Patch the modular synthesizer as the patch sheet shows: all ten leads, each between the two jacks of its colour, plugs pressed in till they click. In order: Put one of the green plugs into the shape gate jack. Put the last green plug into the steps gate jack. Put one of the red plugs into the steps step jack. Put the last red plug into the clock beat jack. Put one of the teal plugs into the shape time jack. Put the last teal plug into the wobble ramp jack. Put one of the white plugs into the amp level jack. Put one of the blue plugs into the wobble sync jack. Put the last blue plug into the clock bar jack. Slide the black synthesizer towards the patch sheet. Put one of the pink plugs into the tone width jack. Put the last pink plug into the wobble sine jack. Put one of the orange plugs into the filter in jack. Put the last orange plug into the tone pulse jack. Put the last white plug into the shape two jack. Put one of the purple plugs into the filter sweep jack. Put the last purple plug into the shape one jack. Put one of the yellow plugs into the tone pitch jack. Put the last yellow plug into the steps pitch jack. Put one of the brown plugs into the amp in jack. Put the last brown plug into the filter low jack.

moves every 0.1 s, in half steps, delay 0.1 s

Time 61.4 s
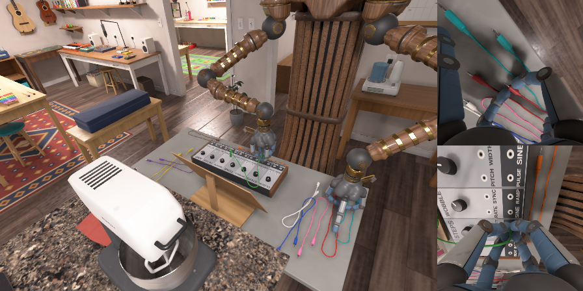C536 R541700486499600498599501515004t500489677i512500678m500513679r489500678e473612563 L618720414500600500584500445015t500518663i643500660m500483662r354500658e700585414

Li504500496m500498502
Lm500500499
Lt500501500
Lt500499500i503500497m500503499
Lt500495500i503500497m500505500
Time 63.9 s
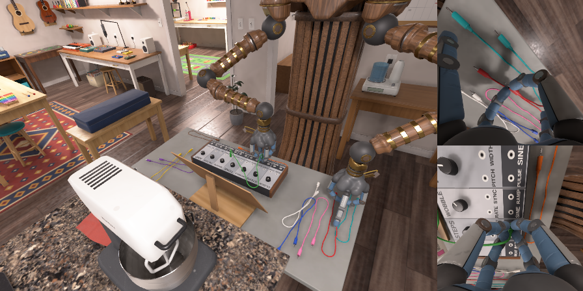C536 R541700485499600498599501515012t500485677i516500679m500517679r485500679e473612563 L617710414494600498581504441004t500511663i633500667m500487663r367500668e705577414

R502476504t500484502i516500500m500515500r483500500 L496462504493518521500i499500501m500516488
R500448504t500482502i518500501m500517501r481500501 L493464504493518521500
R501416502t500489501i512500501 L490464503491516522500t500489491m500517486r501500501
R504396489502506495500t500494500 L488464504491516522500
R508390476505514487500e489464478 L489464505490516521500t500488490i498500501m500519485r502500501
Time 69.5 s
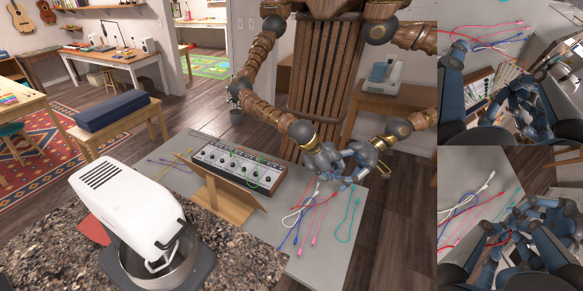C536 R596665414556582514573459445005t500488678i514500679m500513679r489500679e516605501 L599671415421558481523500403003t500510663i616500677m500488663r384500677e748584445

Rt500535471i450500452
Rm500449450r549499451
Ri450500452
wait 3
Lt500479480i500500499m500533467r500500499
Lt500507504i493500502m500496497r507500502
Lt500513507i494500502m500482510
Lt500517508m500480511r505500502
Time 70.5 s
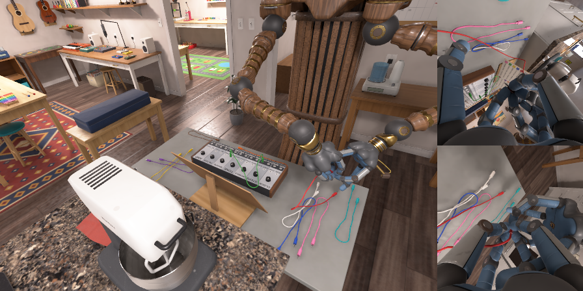C536 R596665414556582514573459445004t500489677i514500678m500512679r490501678e516605501 L599671415421558481524500403005t500511663i613500678m500487662r387500678e748584445

Lt500512505m500480510
Lt500500501m500495505
Lt500494500m500504503
Lt500493500m500509501
Lt500498502m500505502
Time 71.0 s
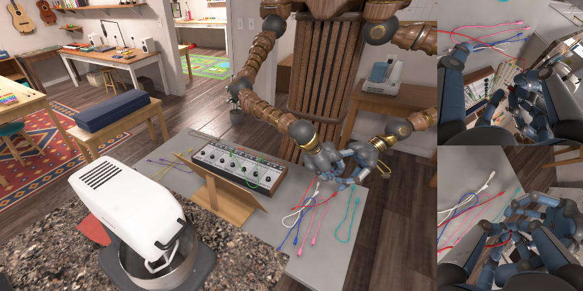C536 R596665414556582514573459445004t500489677i514500678m500512679r490501678e516605501 L600671415421558481523500403031t500521671i610500679m500470676r390500679e748584445

Lt500506507m500501503
Lt500508508
hold
hold
R479498499 L525496510t500500492i529500485m500497484r471500484
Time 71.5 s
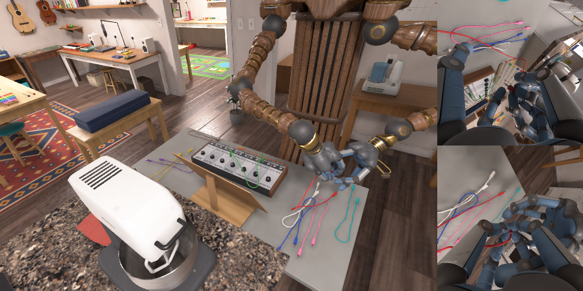C536 R596665414556582514573459445004t500489677i514500678m500512679r490501678e516605501 L600671415421558481523500403035t500527679i610500679m500473679r390500679e748584445

R456498493i450501451m501449450 L555492515t500505486m500495484
R441496489 L575488521i522500487m500495487r475500486
R436498492 L581490524i510500492r487500491
R447500502e486488503 L550500520504498496500i505500496r491500493
R463500516 L516512514507496488500t500501499i507500494m500499500r494500495
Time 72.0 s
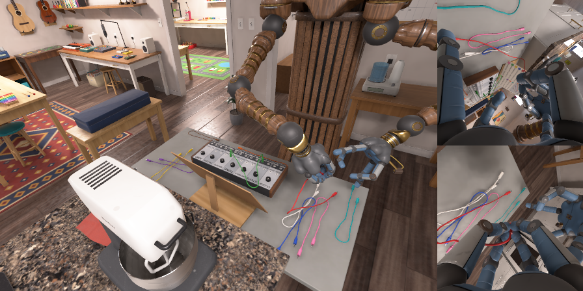C536 R583665412556582514573459445004t500489677i514500678m500512679r490501678e512604503 L616669419421558480524500403043t500531665i635500666m500469663r359500662e758573455

R457502530 L498528519514494475500t500500498i507500494
R448504539 L499538525520490463500r498500498
R455502536m507450451r548499453 L500544531522488455500i508500493
R470500526t500531474i451500454m507452454r546500456 L501550533523486453500
R487498513t500528478i455499460m508456460r543500462 L501554533523484451500i505500496e387480398
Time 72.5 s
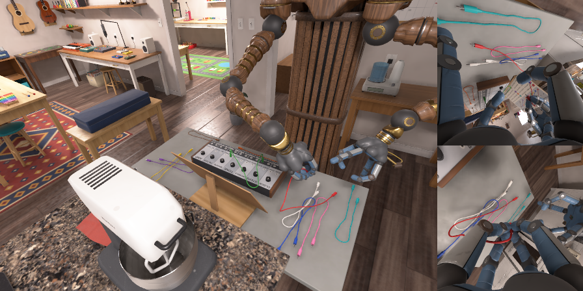C536 R572666419556582513573459445002t500489677i514501678m496511678r490500678e503607511 L618680425443581486534507406044t500532663i642500661m500468663r354500658e742565436

Rt500523484i460499469m509462469r536500471 L502554530522482449500i502500498e373492402
Rt500523483i460499467 L501556529519482448500
Ri459499467m510461469 L497558526517482449500
L495560521514484455500
L495558513509488464500
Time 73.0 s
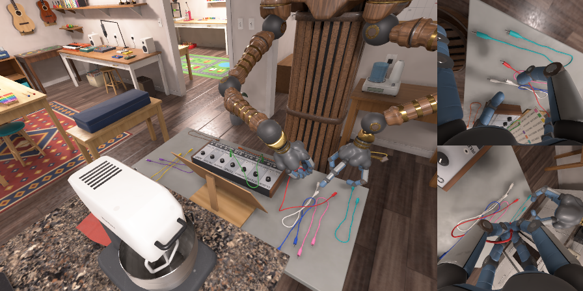C536 R571666420556582514573459445003t500489677i514501679m497511678r490500678e503607511 L620696432487599497553504415044t500532663i646500658m500468663r354500657e709568415

L499548507505494479500
R502498504t500524483i458499466m511462469 L500534504
L501518502499500498500
L499504503
hold
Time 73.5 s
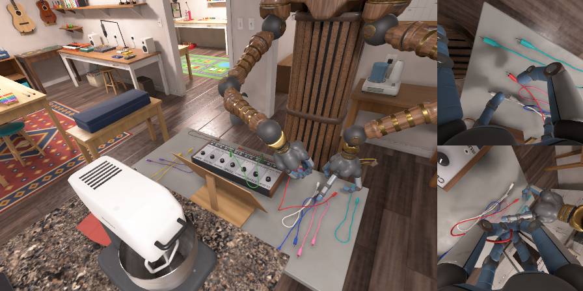C536 R571666420556582514573459445003t500489677i515500679m497511678r490500678e503607511 L620707433500600500557500418044t500532663i646500658m500468663r354500657e700574412

Ri458499464m512462468r535500472
hold
hold
hold
L501522502t500494500m500505500
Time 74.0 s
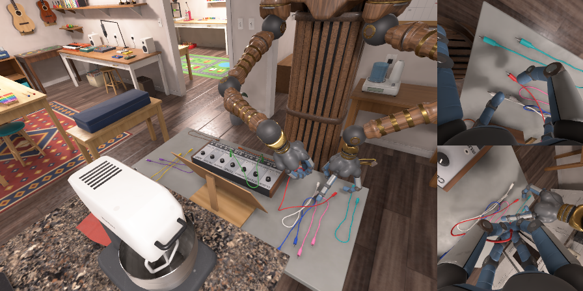C536 R571666420556582514573459445003t500489677i515500678m497511678r490500678e503607511 L620707433500600500557500418044t500532663i646500658m500468663r354500657e700574412

Rt499524483i457499464m513462469r534501473 L500546504
L500556504500502500500t500494500m500505500e498558510
L501552502t500495500m500505500e512568519
Rt499525482i456499462m513461468 L501534502t500495500m500505500e510548515
Rt499525482i455499461m514460467r535501472 L500516504t500495500m500505500
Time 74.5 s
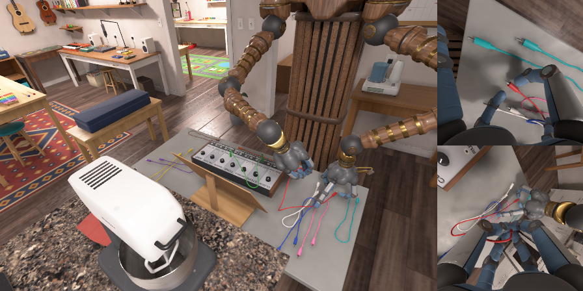C536 R571666420556582514573459445003t500489677i515500678m498512678r490500678e503607511 L620720434500600501556500417028t500523663i646500658m500475663r354500657e702587415

Rt499526481i454499459m514460465r536501471 Lt500495500m500505500
Rt499527480i453499458m514459464r537501470 L499500503t500495500m500505500
Rt499527480i452499457m514458463r538501469 Lt500495500m500505500
Rt499528479i452499455m514457462r538501468 Lt500495500m500505500
Rt499529479i451499454m514456461r539501468 Lt500495500m500505500
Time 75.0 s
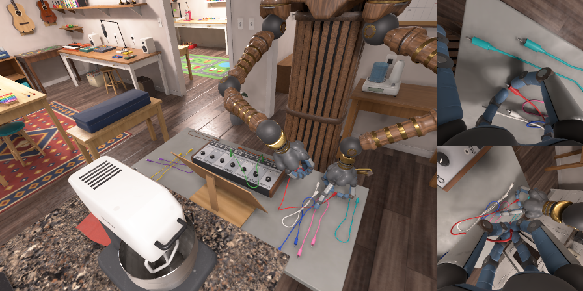C536 R571666420556582514573459445003t500489677i515500678m498511678r491500678e503607511 L620720434500600500556500417013t500515663i646500658m500482663r354500657e701588415

Rt499529478m514456460r540501467 Lt500495500m500506500
Rt499530477i451499453m514455458r540501465 Lt500495500m500506500
Rt499530476m514454457r541501464 Lt500499499m500502499
Rt499531476i450499453m514453456 Lt500496497i498500501m500505496r502500502
Rt499532475i450499452m514453455r542501463 Lt500494496i493500506m500509494r506500505
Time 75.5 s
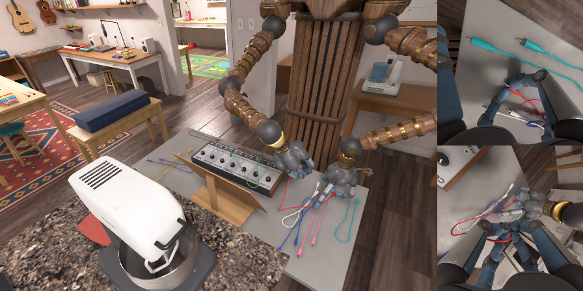C536 R571666420556582514573459445003t500489677i515500678m498511678r491500678e503607511 L620720434500600500556500417006t500512664i645500658m500486664r354500657e702588415

R498496505t499533474i449499450m513452453r543501461 L499496503t500491494i492500506m500513491r508500506
R493490512496496502500t499533473i448499448m513451452r544501460 L499484503t500495497i493500506m500508495r508500506
R484482521494492505500t499534472i447499447m513450450r544501459 L498468501i495500504m500507496
R469466537487484509500t499534473e462480523 L496442500501506506500i498500502m500508495
R457452553481478512500t499534473r544501460e446474536 L490418498503512514500t500495496m500508494
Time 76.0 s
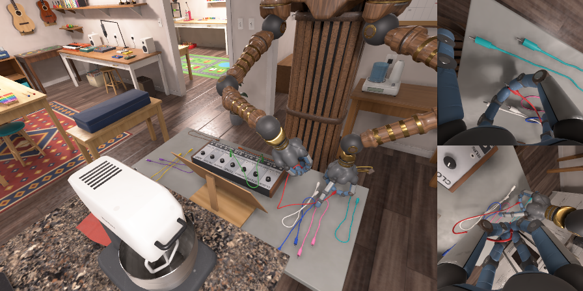C536 R567662424552585513578459453003t500489677i515500678m498511678r491500677e497605515 L619713433498600500554501416004t500511664i636500665m500487664r363500664e704582415

R447444564480472514500t499533472m514451450e443472542 L477404494503520523500t500494495m500509493
R444440568481468516500t499534472e445468543 L463400489502524530500m500510493
R442444571482468518500t499534472i447498446r543501460e447468546 L457400486503526532500
R443452575484468517500t499533472e449468550 L454404485502526535500t500492494m500511491r501500501
R445472583484466517500t499533473r543500461e451476558 L452404484500526536500
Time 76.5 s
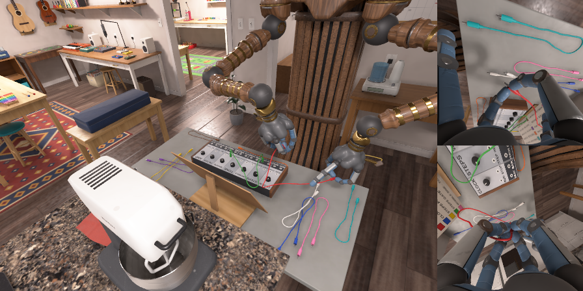C536 R551648442535593507593467484003t500489677i515499678m499511678r491501677e481597530 L609687430472596505532514407004t500511664i636500666m500487664r364500665e716562418

R448496588487464518500t499533473i447499446e456486564 L451404482497526535500t500491493i499500500m500513490r502500502
R461532584487464520500t499533473r542499462e469506560 L449404483495524536500
R477560576489464519500i454513456m494451452r538496459e479516553 L449406483495524536500i498500501m500515489
R490580565492466520500t500517484i469518470m474469471r521487478e488520539 L451408482494522537500t500490492i498500501m500515488r502500501
R495590554492466520500t500517485r521486479e495520529 L450406480492522538500
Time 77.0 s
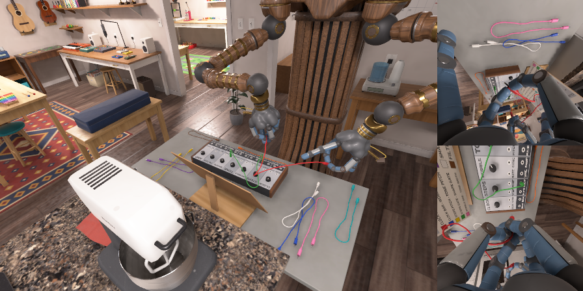C536 R541659463516599503597484520000t500504668i499481668m526496665r513514661e472599547 L594660425445583511505516401004t500510664i634500666m500487664r366500667e723548422

R498596546492464520500t500487510i511519511m474512513r481486517e501520520 L448406481490522538500t500489491i498500502m500517487r502500501
R500576531493472517500t500491510i506519508m474511513 L457424486491516531500
R499536516t500494510i503519506m474510512r483486517 L479464495t500488490i498500501m500518485r501500501
R498506505499498503500i495515504m479502508r493489510
Ri490514500m485501501r500490504 Lt500487489i498500501m500520484r502500502
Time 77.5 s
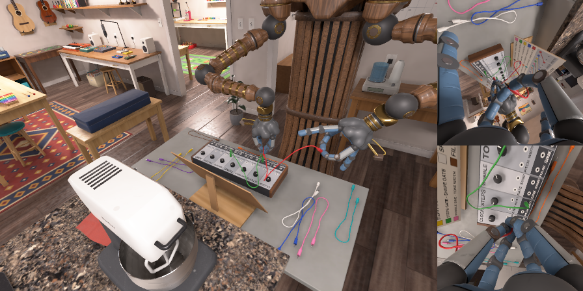C536 R541675470504600501592496539000t500495682i514488683m510510681r494509680e472602550 L586645421431571514490510401004t500510664i631500669m500487664r368500668e730554426

Rt500511495i479512492m490486492r512491495
Rt500529482i458509469m493462471r538493473 Li499500501m500521483r502500501
Rt500543469i442509445m493445450r555493450 Lt500486488i498500501m500522482
Rt500547463i438509435m493441441r559492441
R499500503i441509439m491443443r557492443 Lt500485487i498500501m500523480r502500501
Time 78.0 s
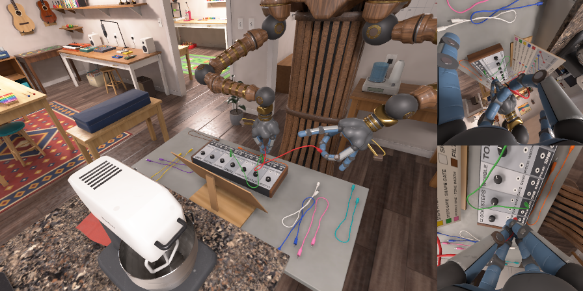C536 R541674470504600501592496539000t500498680i511490683m511508680r497511680e472602550 L586645421430571514490510401004t500510664i629500670m500487664r370500670e730555426

Rt500544465
Rt500530475i462515462m485464463r540479461 Lt500484486i498500501m500524479
Rt500524481i468515472m485469472r534479470 Lt500483485m500525478r502500501
Rt500519486i474515479m485476480r527479478
Rt500513491i482515487m485482487r520478486 Lt500483484i498500501m500526476r502500501
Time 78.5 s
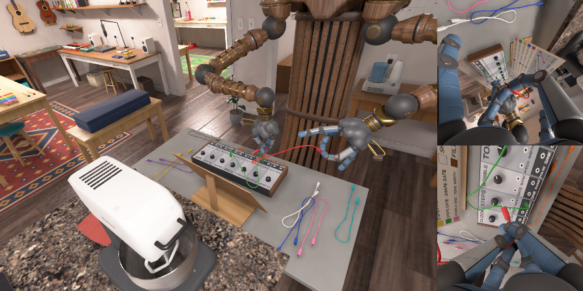C536 R541675470504600501592496539000t500509674i494484672m515494671r508522672e472602550 L586645421430571514490510401004t500510664i627500671m500487664r373500671e730555426

Rt500510493i484516489m485485489r517478489
Lt500482484i498500502m500527475r502500501
hold
Lt500481482i498500502m500529473r502500502
hold
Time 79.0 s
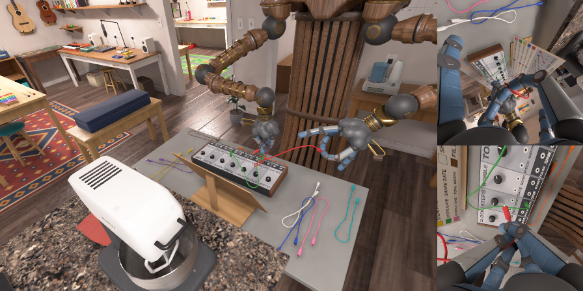C536 R541675470504600501592496539000t500509675i495484673m516494671r508522672e472602550 L586645421430571514490510401004t500510664i625500673m500487664r375500672e730555426

Lt500480482i498500501m500530472r502500502
hold
Lt500479480i498500501m500531470
hold
Lt500479479i498500501m500532468
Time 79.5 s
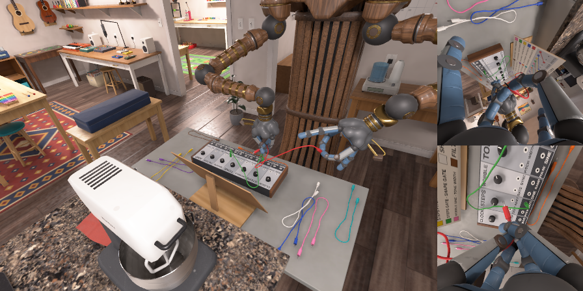C536 R541675470504600501592496539000t500509675i495484673m516494671r508522672e472602550 L586645421430571514490510401004t500510664i623500674m500487664r377500674e730555426

hold
Lt500478478i498500501m500533466r501500500
hold
Lt500477477i497500501m500534464r502500500
Lr503500501
Lt500476476m500535463r504500502
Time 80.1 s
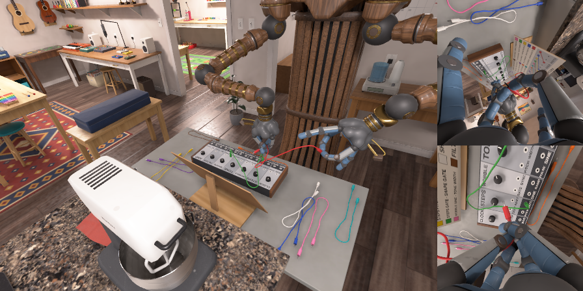C536 R541675470504600501592496539000t500509675i495484673m516494671r508522672e472602550 L586645421430571514491510401004t500510664i619500676m500487664r379500674e730555426

hold
Lt500476475i498500501m500536461r503500502
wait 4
Li499500501r502500500
hold
hold
hold
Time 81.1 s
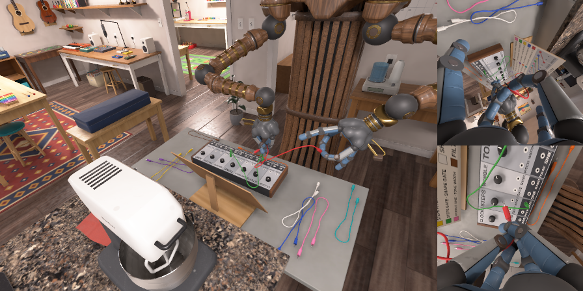C536 R541675470504600501592496539000t500509675i495484673m516494671r508522672e472602550 L586645421430571514490510401004t500510664i616500677m500487664r385500677e730555426

hold
hold
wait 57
Ri482516488
R499494503
R502484504 L503496501
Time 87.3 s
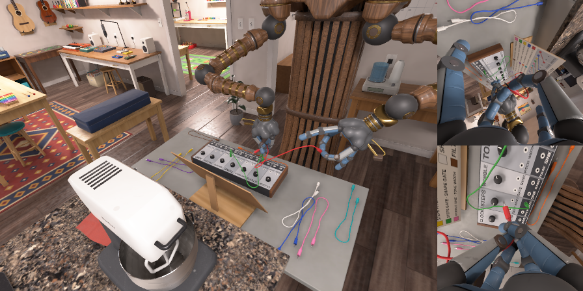C536 R541674470504600501592496539000t500509675i496484673m516494671r508522672e472602550 L586645421430571514490510401004t500510664i616500677m500487664r385500677e730555426

R511478499500506500500 L506496499
R538484486500522500500 L511498495
R565498474500538500500 L516500492
R584516467501546502500t500513491i478516484m484481486r521478486 L519500488
R591528464499550503500t500517487i473516478m484476480r526478480 L519498488
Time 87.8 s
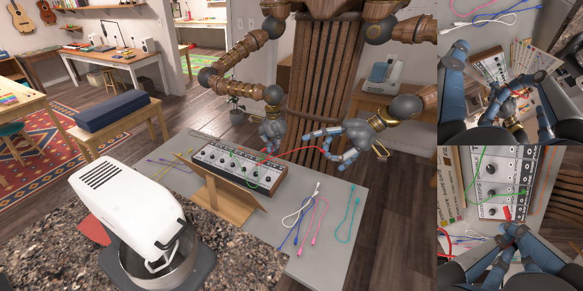C536 R553673464504600500599496514000t500509675i495484673m516494671r508522672e479606540 L589645419430571514491510401004t500510664i616500677m500487664r385500677e734557429

R591532464498552501500t500521484i469516473m484472475r531478474e566544436 L519496488e511508508
R590534465498552501500t500525480i465517467m484468469r536478468e569542441 L519496488
R588538465498552501500t500528476i461517461m485465463r539478461e574544446 L519498488
R588542465497554499500t500531473i459517457m485463459r541478457e575546454 L520500490
R586546466497554499500i460517458r541478458 L520498490
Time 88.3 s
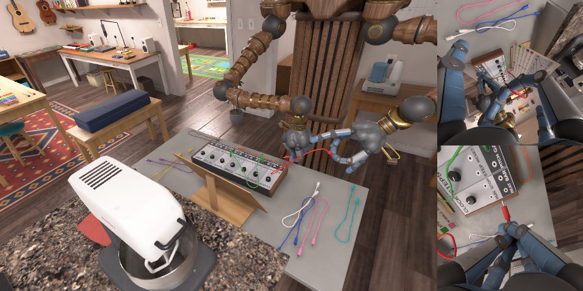C536 R579683453502600499593498464000t500510674i494483671m515492670r510523671e499619523 L595645415430571514490510401004t500510664i616500677m500487664r385500677e738560432

R581554469497552499500t500529474m485464461 L519498488
R570568474497552499500 L519498488
R553578480497546499500i461517460 L517498489
R529584490497530499500r539477460e541538506 L518498491
R507580496496516500500e522528513 L514498493
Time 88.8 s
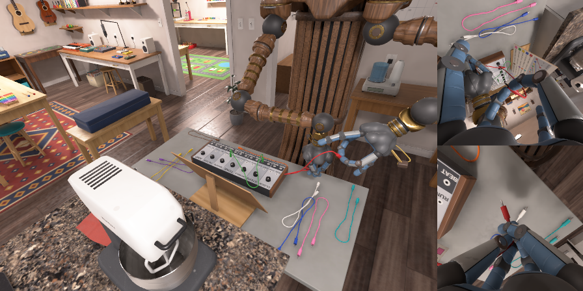C536 R596703446502600498570498428000t500511673i493483671m516492669r511523670e518631519 L600645411430570514490510401004t500510664i616500677m500487664r385500677e742563436

R498558501t500528475e511520513 L509498496
R496532502 L504498498
R496512502i462517460m484465462r538477461 Lm500537460
Rt500522481i467517469m484470471r533477470 L501498502
Rt500517487i473517478m484476479r526477479
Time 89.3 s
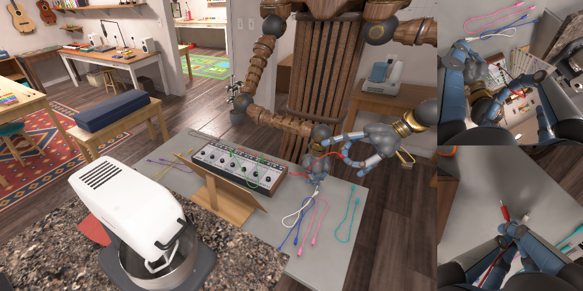C536 R595712446501600497568497427000t500511673i493483671m516492670r511523670e520634521 L602645410430571514490510401004t500510664i616500677m500487664r385500677e743564437

Rt500512491i480517485m484482486r519477486
R499500503t500508495i485517490m484487491r514477492
hold
R499500503i484517489
L498498505
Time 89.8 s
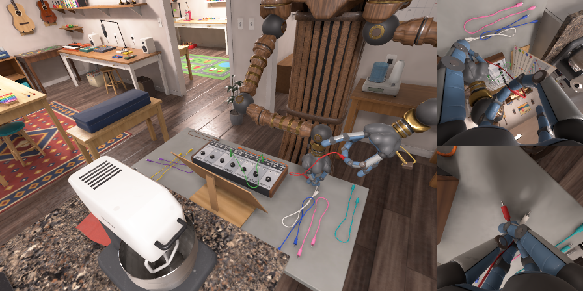C536 R595712446502600497568496427000t500510674i494483672m516492670r510523671e520634521 L602645410430571514490510401004t500510664i616500677m500487664r385500677e743564437

hold
hold
Ri484511489m489487491r515483491
Rt500502498i489511492m489492494r510483494
Rt500481505i510511502m490513503r488480504
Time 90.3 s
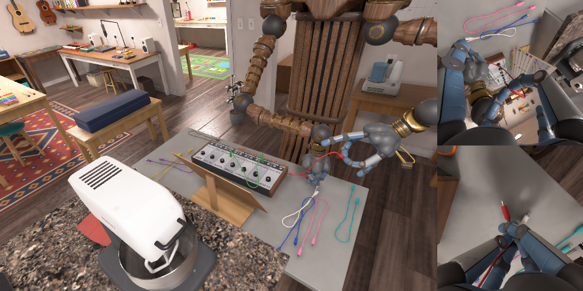C536 R595712446502600497568496427000t500510674i495483672m517492670r510523670e520634521 L602645410430571514490510401004t500510664i616500677m500487664r385500677e743564437

Rt500462507i534510507m490536509r463480509
Rt500456507i538511507m489540509r458482510
Rt500462505i536517503m486542506r465488507
R499500503i517512500m490521502r479493502
Ri506507500m493508501
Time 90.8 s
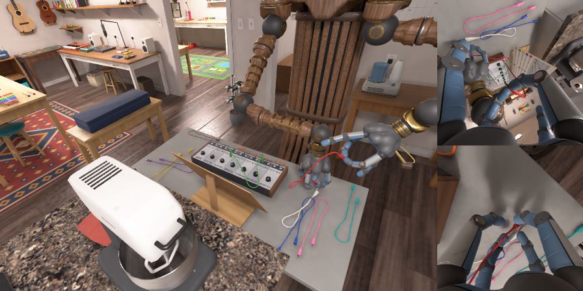C536 R595712446502600497568496427050t500467680i537496678m504537678r470504678e520634521 L602645410430571514490510401004t500510664i616500677m500487664r385500677e743564437

Rt500497500i499504501
Rt500499499m499498501
hold
Rm500499500
hold
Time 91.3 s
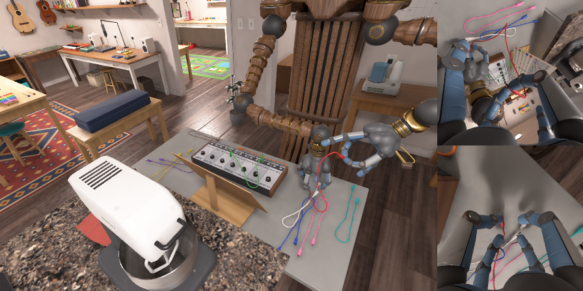C536 R595712446502600497568497427052t500465679i536500679m500536679r464500679e520635521 L602645410430571514491510401004t500510664i616500677m500487664r385500677e743564437

R499494503
R500490504
R499490503
hold
hold
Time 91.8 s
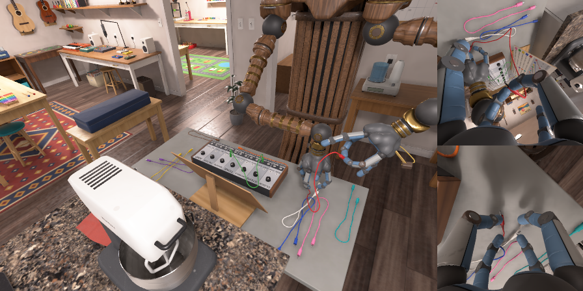C536 R595711446502600497568496427052t500465679i536500679m500536679r464500679e519634521 L602645410430571514490510401004t500510664i616500677m500487664r385500677e743564437

hold
hold
hold
hold
hold
